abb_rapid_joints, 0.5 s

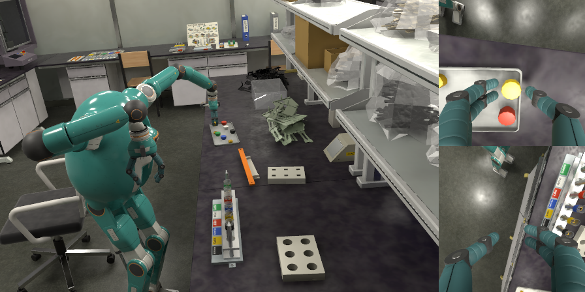R joints 81 104 -50 114 112 -100 3, 360 -398 1100, 0 0 -100, 85 53 0, 42, tips 0 -30 146, 12 29 146, -12 29 147. L joints 55 102 -108 53 -28 55 51, 205 787 829, 0 0 -100, -35 94 0, 44, tips 0 31 146, 12 -30 147, -12 -30 146. Torso joints 470. Base. Camera 941 -1373 1702, -29 86 -42, 96 28 -8
T_ROB_R: MoveAbsJ [81.0,104.1,-49.7,113.6,111.8,-99.7,2.7], vmax, fine, tool0;
T_ROB_R: g_MoveTo 42.2;
T_ROB_R: Set_thumb [0.0,-30.2,145.6];
T_ROB_R: Set_index [11.5,28.8,146.1];
T_ROB_R: Set_middle [-11.5,29.4,146.7];
T_ROB_L: MoveAbsJ [54.8,101.6,-108.4,52.5,-28.1,54.7,50.7], vmax, fine, tool0;
T_ROB_L: g_MoveTo 44.3;
T_ROB_L: Set_thumb [0.0,31.2,145.7];
T_ROB_L: Set_index [11.5,-30.2,146.8];
T_ROB_L: Set_middle [-11.5,-30.3,146.4];
Set_torso [469.6];
Set_base [0.0,0.0,0.0];

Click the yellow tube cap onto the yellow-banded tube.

T_ROB_R: g_MoveTo 41.9;
T_ROB_R: Set_thumb [0.0,-29.4,145.3];
T_ROB_R: Set_index [11.5,28.9,146.1];
T_ROB_R: Set_middle [-11.5,29.3,146.8];
T_ROB_L: MoveAbsJ [54.4,101.2,-108.4,52.3,-27.7,54.3,50.4], vmax, fine, tool0;
T_ROB_L: g_MoveTo 25.4;
T_ROB_L: Set_thumb [0.0,19.2,145.7];
T_ROB_L: Set_index [11.5,-18.2,146.8];
T_ROB_L: Set_middle [-11.5,-18.3,146.4];
